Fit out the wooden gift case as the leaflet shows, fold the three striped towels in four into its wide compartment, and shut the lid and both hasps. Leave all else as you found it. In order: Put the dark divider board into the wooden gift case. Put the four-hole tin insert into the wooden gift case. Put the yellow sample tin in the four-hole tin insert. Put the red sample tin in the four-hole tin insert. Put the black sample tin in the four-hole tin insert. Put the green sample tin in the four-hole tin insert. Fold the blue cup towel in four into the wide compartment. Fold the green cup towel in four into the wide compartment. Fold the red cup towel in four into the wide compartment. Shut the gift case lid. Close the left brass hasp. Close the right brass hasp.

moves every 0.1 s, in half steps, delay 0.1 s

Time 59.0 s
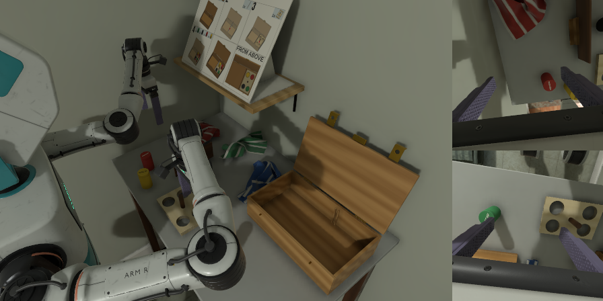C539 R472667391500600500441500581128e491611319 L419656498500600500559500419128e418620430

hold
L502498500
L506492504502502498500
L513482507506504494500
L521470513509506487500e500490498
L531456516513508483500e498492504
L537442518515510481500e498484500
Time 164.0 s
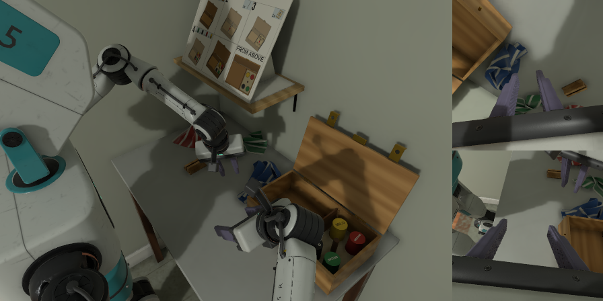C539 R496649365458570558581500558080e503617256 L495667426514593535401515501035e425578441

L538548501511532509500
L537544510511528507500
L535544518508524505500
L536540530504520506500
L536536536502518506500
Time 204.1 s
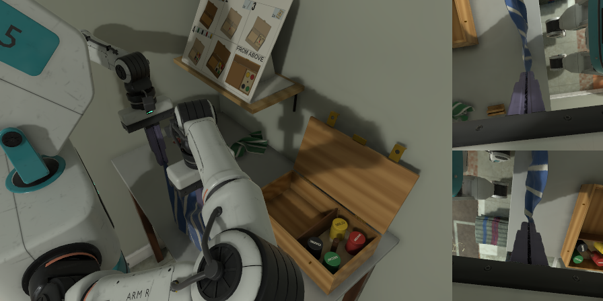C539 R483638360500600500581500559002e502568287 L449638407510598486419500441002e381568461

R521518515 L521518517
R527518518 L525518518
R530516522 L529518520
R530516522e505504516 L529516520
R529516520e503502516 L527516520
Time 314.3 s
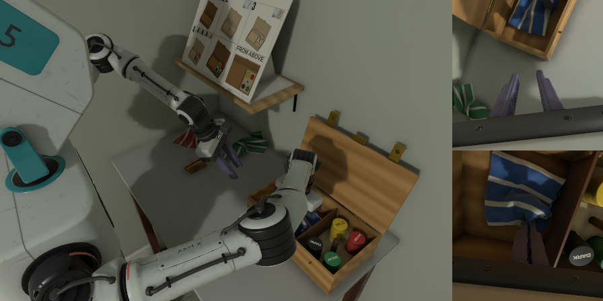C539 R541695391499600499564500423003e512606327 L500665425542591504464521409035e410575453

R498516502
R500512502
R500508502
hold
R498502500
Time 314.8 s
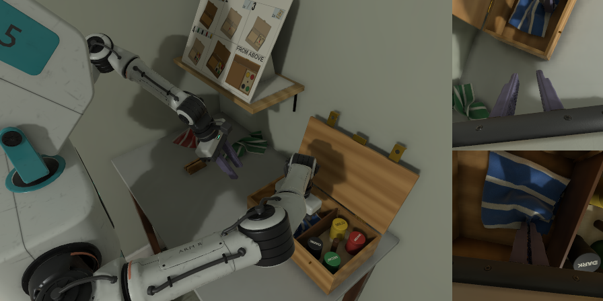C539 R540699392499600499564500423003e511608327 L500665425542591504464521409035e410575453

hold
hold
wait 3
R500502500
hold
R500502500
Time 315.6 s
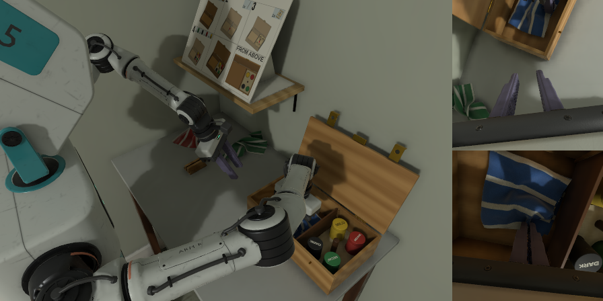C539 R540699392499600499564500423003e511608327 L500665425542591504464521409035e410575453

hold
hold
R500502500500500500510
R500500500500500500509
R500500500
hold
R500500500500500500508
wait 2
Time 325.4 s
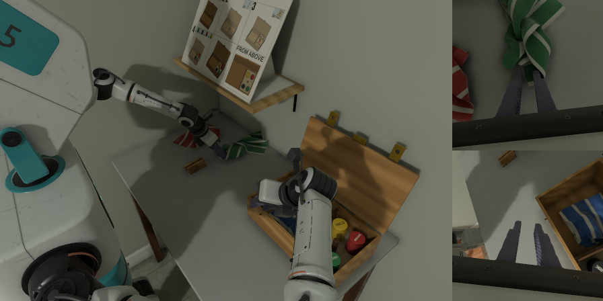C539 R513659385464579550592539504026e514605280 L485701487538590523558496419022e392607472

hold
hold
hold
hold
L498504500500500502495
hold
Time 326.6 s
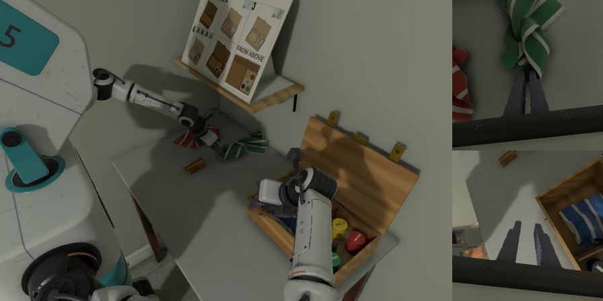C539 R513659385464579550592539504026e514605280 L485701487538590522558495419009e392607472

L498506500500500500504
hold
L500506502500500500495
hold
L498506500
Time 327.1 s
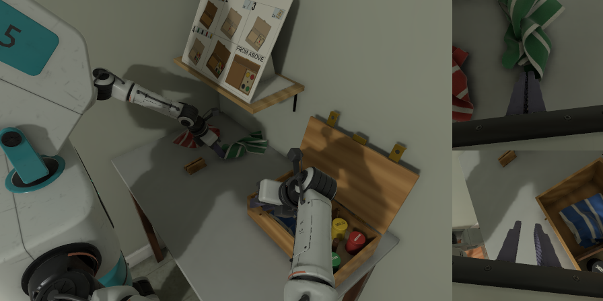C539 R513659385464579550592539504026e514605280 L485701487538590523558495419003e392607472

hold
hold
L498506502500500502500
hold
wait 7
R500502500502498502500 L498502498
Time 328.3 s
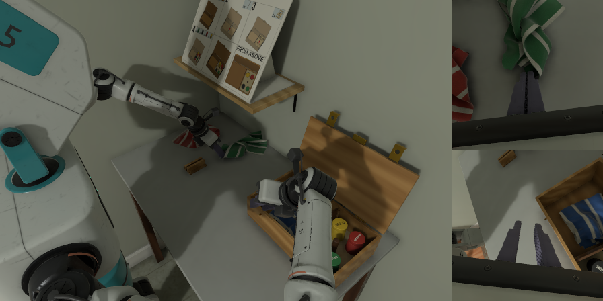C539 R513659385464579550592539504026e514605280 L485701487538590523558496419002e392607472

R498502500 L498498496500502502500
R496502500504498500500 L500490494502504502500
R494500500506496500500 L499480490502506500500
R494500498508496499500 L499474488502508500500e492480501
R494502500508496499500 L499472486502508502500e496476498
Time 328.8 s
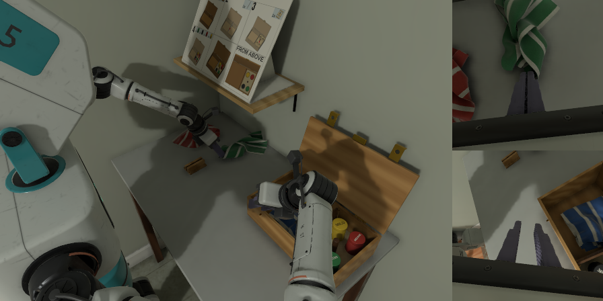C539 R512659385462577552592540508026e514606279 L485698485538590522555497417002e391605472

R492502499508494501500 L501470484500508502500
R492502499508494501500 L499470484500510502500
R492502501508494499500 L499470484502510502500
R492502501510494499500 L499470484502510500500
R492500501510496501500 L499468482502510500500
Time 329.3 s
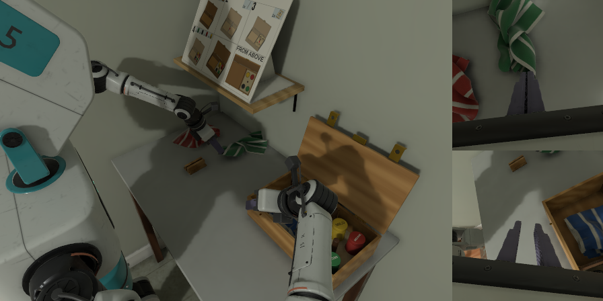C539 R510660385460572556591539516026e513609277 L484690481539590520548499412002e390600472

R490502499510496501497 L497466478502514502500
R488502501512494499497 L494462472502518502500
R488502501514494499500 L492458468502520502500
R486502501514494499500 L492456464502524502500e482476499
R484502501514492499500 L489454461502526504500
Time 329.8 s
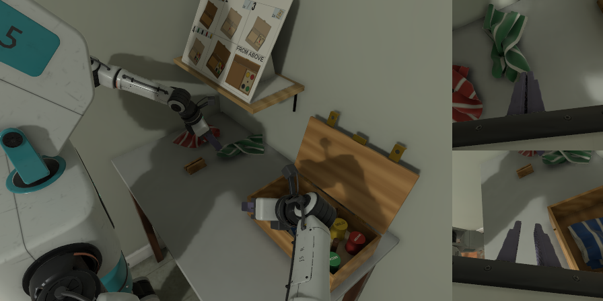C539 R507660385457566562590536525023e512612273 L483679474541590516533502406002e385596472

R484504501516492499500 L489452461502526504500
R484504503516494501500 L489452461502528502500
R484502501516494501500 L487454461502528502500
R484502501516494499500 L487452461502526502500
R484502501516492499500 L489452459502526502500
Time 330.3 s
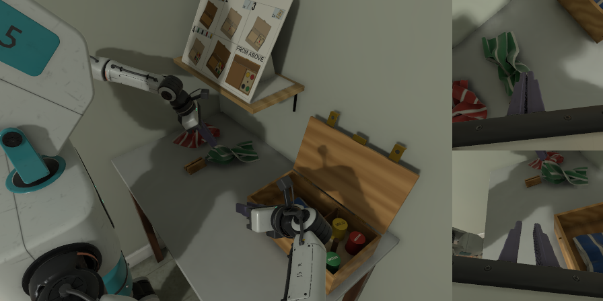C539 R503661386452556568588532536023e510616270 L480666463542590508508505400002e380591472

R484502501516492499500 L489452459502528502500e490480495
R484504501516494499500 L487454461502528504500e490478495
R484502501516494499500 L485452461502528504500
R484502501516494501500 L483452461500528504500
R484504501516494501500 L483452461500528502500
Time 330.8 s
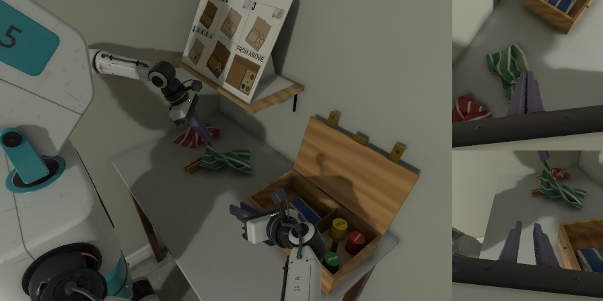C539 R498661386448546572585524546023e509620267 L476653452541591499482507402002e376586471

R484504501516496499500 L481450461500528504500
R482504501516496499500 L477450461498528504500
R482506501518496501500 L477448461498528504500
R482506501518498501500 L476448464498528504500e495480492
R482506501516498501500 L476448464498528504500
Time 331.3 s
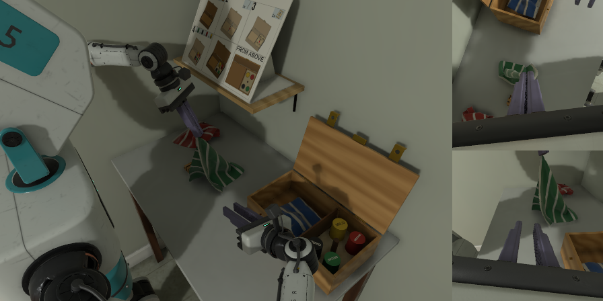C539 R493663386445533577583517553023e507625265 L471638441536592488456506410002e374583470

R484504501516498499500 L473448462498528504500
R482506501518496499500 L476450464498530504500
R482506499518496501500 L476450464500530504500
R482506499516498501500e496514500 L476448464500528506500
R484504501516498499500 L476448464498528506500
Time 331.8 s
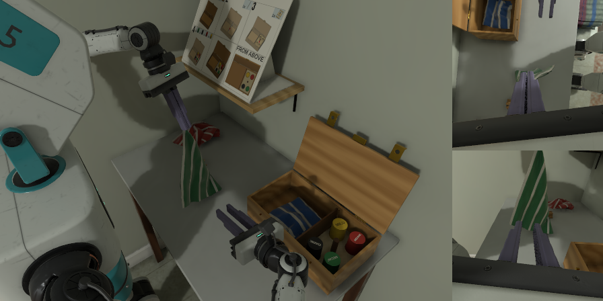C539 R488664386443521580582508557023e505631264 L464624431528593479433503426001e375579468

R486504501516498499500 L478454467498526504500
R488504499514498501500 L480462473498522502500e505482490
R492504499510498499500 L487474481498514502500e503486492
R494502500 L491484489500508502500
R496502500502500500500 L496492494
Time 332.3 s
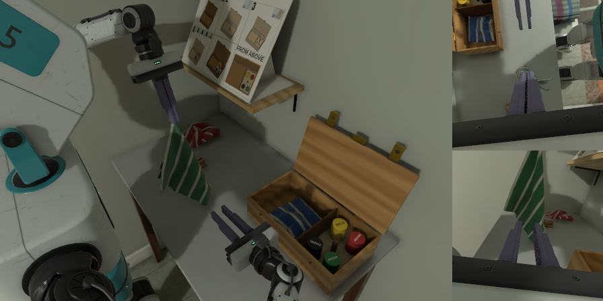C539 R485665386442511580581500559023e504635264 L459614423521594473420500440001e377574465

R498500500 L500498498500502500500
L500500500
hold
hold
hold
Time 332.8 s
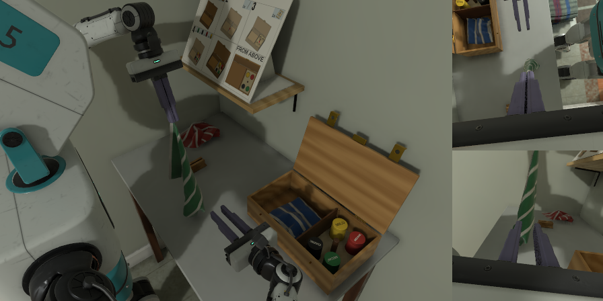C539 R485665386442510581581500559023e503635263 L458613423520594473419500441001e378574465

hold
hold
hold
hold
hold
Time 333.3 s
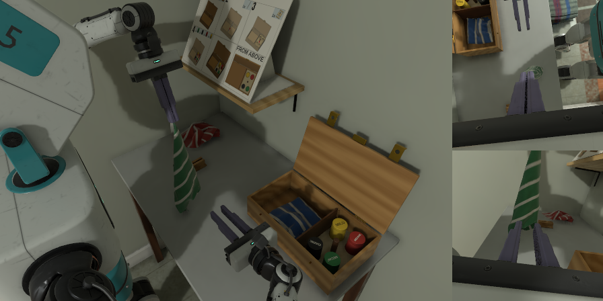C539 R485665386442511581581500559023e504635263 L458613423520594473419500441001e378574465

hold
hold
hold
hold
hold
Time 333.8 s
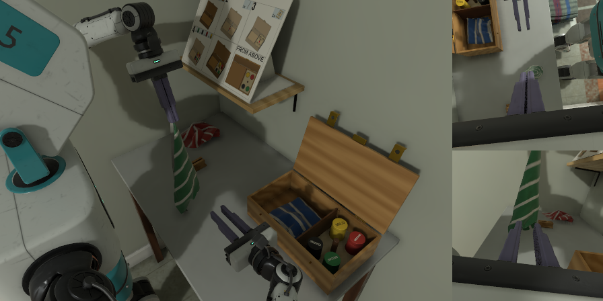C539 R485665386442511581581500559023e504635263 L458613423520594473419500441001e378574465

hold
hold
hold
hold
hold
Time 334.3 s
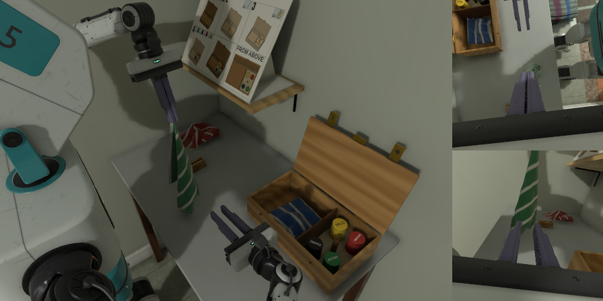C539 R485665386442511581581500559023e504635263 L458613423520594473419500441001e378574465

hold
hold
hold
hold
hold
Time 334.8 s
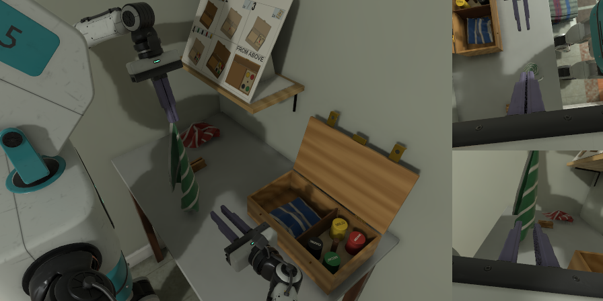C539 R485665386442511581581500559023e504635263 L458613423520594473419500441001e378574465

hold
hold
hold
hold
hold
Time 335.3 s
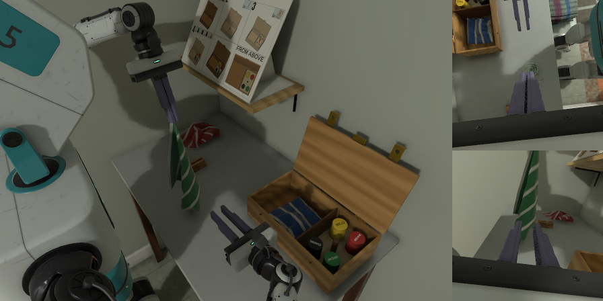C539 R485665386442511581581500559023e504635263 L458613423520594473419500441001e378574465

hold
hold
hold
hold
hold
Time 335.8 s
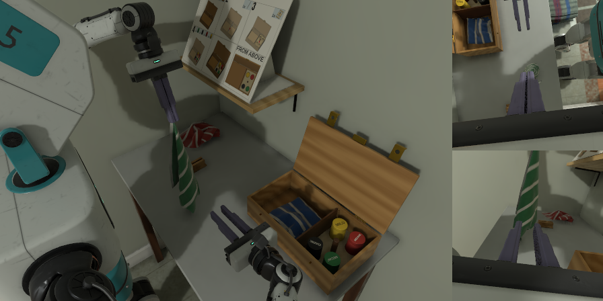C539 R485665386442511581581500559023e504635263 L458613423520594473419500441001e378574465

hold
hold
hold
hold
hold
R500502500 L502500500500498500500
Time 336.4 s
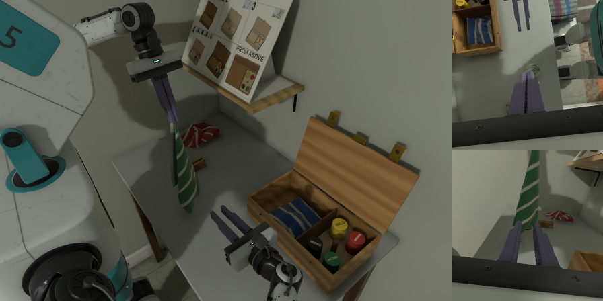C539 R485665386442511581581500559023e504635263 L458613423520594473419500441001e378574465

R498502502 L502500500500494500500
R496504506 L504498502500488500500
R495504508 L504498504500482500500
R493506509 L506498504500478500500
R491506509 L508496503500474500500
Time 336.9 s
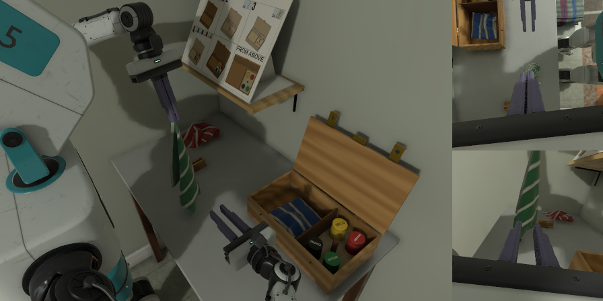C539 R484666388442510581581500559023e504636264 L459613423523594475426500432001e377573465

R491506511 L508496503500472500500
R493506511 L506498504500474500500
R493506511 L506498504500474500500e491486493
R493506511 L508498505500472500500
R493506511 L506498506500472500500
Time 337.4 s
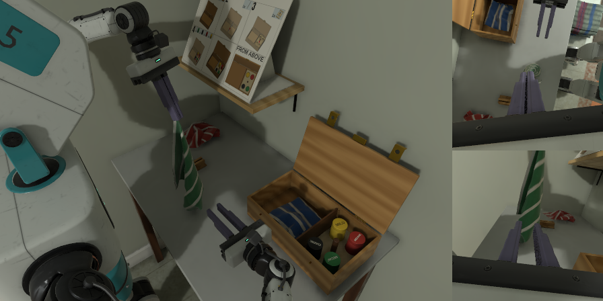C539 R481668391442510580581500559023e504637266 L461612424529594482446500416001e375571463

R493506511 L506498506500474500500
R493506511 L506496504500474500500
R491506511 L506496504500472500500
R491506511 L506498506500472500500e495484490
R493506511 L506498506500474500500
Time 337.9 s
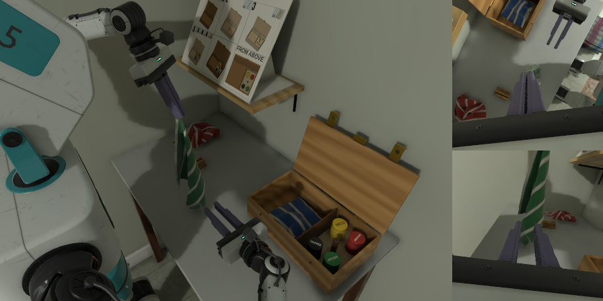C539 R479669393442510580581500559023e505639269 L463611426532594490470500405001e375567462

R493508511 L506496504500474498500
R493508511 L506498506500472500500
R491506511 L506498506500472500500
R493504511 L506496506500474500500
R493504511 L506498506500474500500e501482484
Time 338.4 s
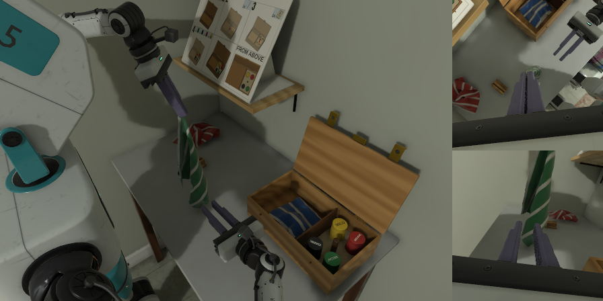C539 R477671396442510580581500559023e505641271 L465611427534594499496500400001e375564459

R493506511 L506498506500474500500
R493506509 L504496504500476500500
R494504506 L504496504500480500500
R496502504 L502498502500484500500
R496502504 L502500502500490500500
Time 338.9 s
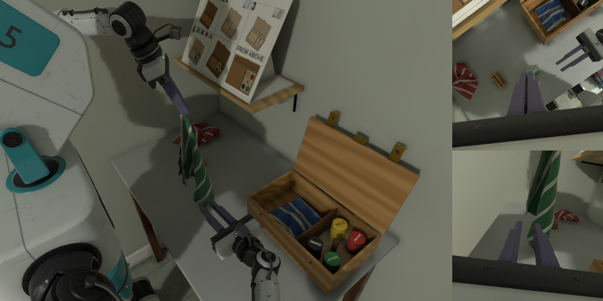C539 R475673399442510581581500559023e505643273 L466610428533594506518500402001e376560455

hold
hold
hold
hold
hold
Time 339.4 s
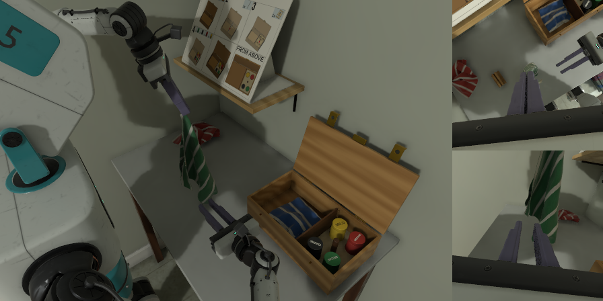C539 R475673399442510581581500559023e505643274 L467610429533594507520500402001e376559454

hold
hold
hold
hold
hold
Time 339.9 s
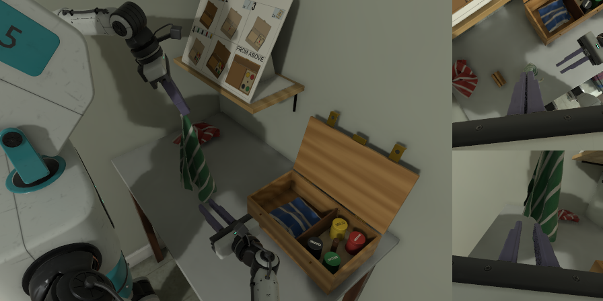C539 R475673399442510581581500559023e505643274 L467610429533594507520500402001e376559454

hold
hold
hold
hold
hold
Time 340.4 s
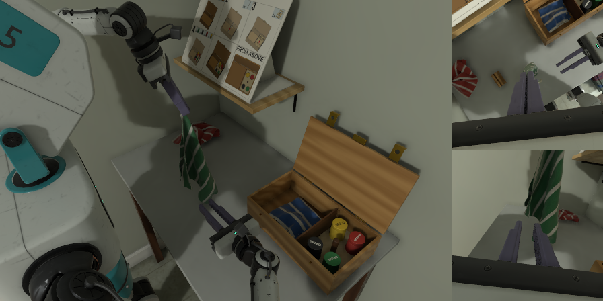C539 R475673399442510581581500559023e505643274 L467610429533594507520500402001e376559454

hold
hold
hold
hold
hold
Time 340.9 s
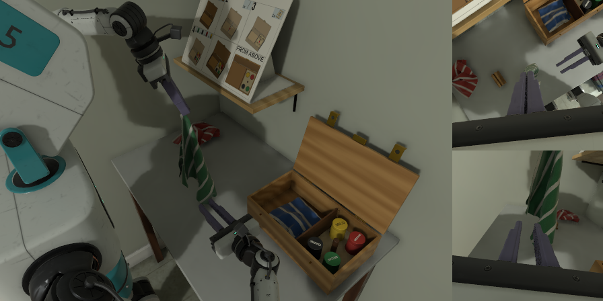C539 R475673399442510581581500559023e505643274 L466610429533594507520500402001e376559454

hold
hold
hold
hold
hold
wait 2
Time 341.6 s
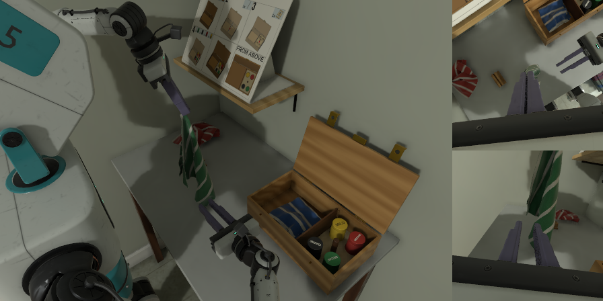C539 R475673399442510581581500559023e505643274 L467610429533594507520500402001e376559454

hold
hold
hold
hold
hold
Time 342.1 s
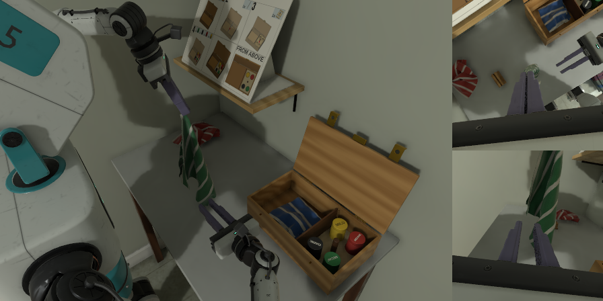C539 R475673399442510581581500559023e505643274 L467610429533594507520500402001e376559454

hold
hold
hold
hold
hold
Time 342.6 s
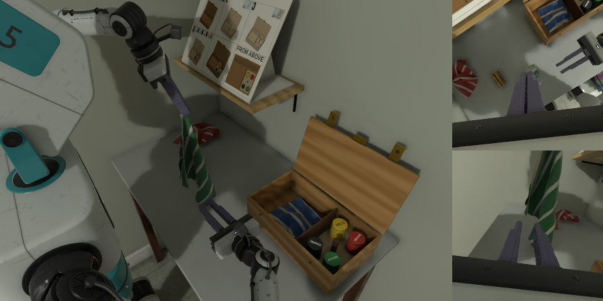C539 R475673399442510581581500559023e505643274 L467610429533594507520500402001e376559454

hold
hold
hold
hold
hold
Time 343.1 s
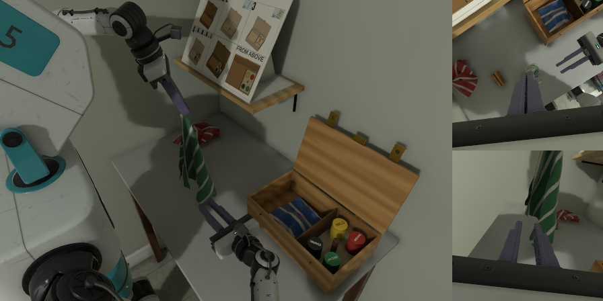C539 R475673399442510581581500559023e505643274 L467610429533594507520500402001e376559454

hold
hold
hold
hold
hold
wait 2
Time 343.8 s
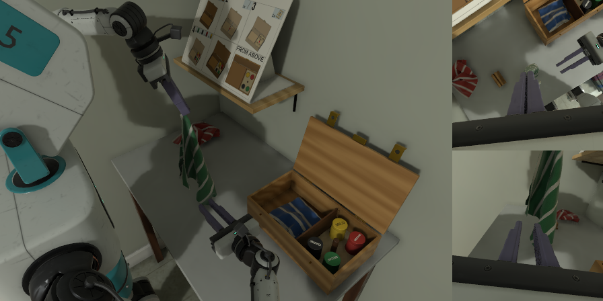C539 R475673399442510581581500559023e505643274 L467610429533594507520500402001e376559454

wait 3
R498500502
R494500506
R489500513
R487502517
R483502519
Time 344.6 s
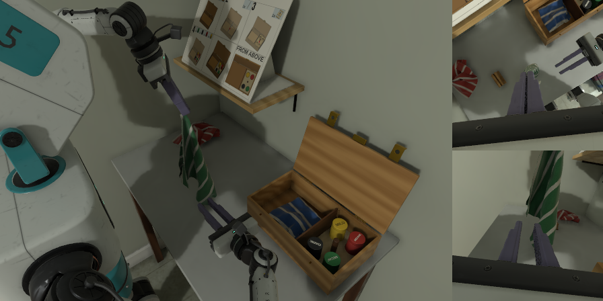C539 R474673401442510581581500559023e505644275 L467610429533594507520500402001e376559454

R481502523
R478500526
R480502525
R480502523e506502524
R481502523
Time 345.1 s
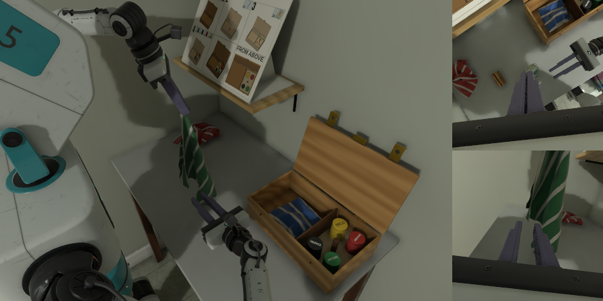C539 R468673407442510580581500559023e506646280 L466610429533594507520500402001e376559454

R481500521
R485500519
R489500513
R495502508
R496500504
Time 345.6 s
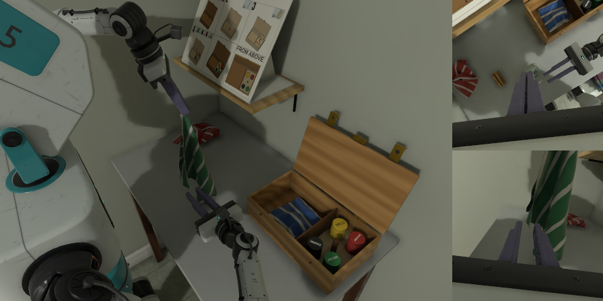C539 R464673412442510581581500559023e506647285 L466610429533594507520500402001e376559454

hold
hold
hold
R498500502
R496500504
R495502508
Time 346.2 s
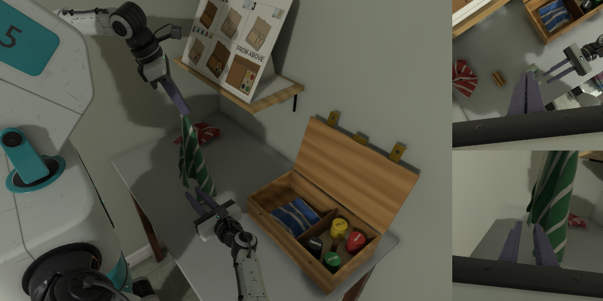C539 R463673413442510581581500559023e506648286 L467610429533594507520500402001e376559454

R493502514
R491502519
R489500519
R491502517
R493502516
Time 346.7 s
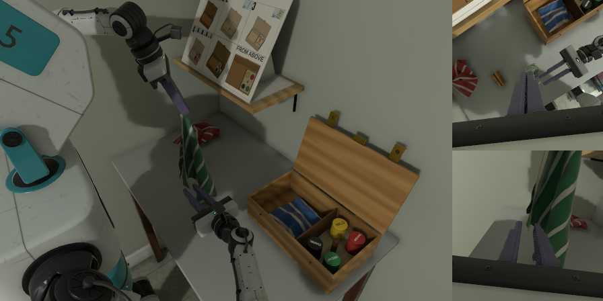C539 R461674417442510581581500559023e506649290 L466610429533594507520500402001e376559454

R495502512
R496500506
hold
hold
R498500500
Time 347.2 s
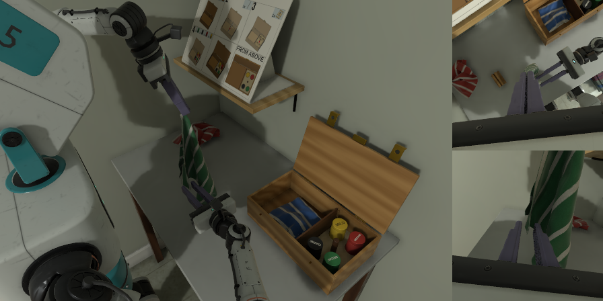C539 R459674420442510581581500559023e506650292 L467610429533594507520500402001e376559454

hold
hold
hold
R500500500500500500477
hold
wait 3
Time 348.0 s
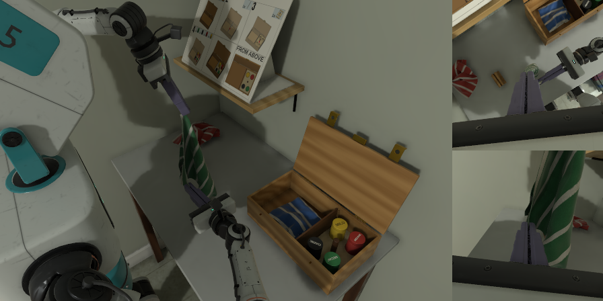C539 R459674420442510581581500559002e506650292 L467610429533594507520500402001e376559454

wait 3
R504496496498500500500 L498500498
R507494489494500498500 L498502498498498500500
R511490479492500495500 L496502496496498500500
R514486471489500491500 L494504494496498502500
R520480465485500491500 L493504492496498502500
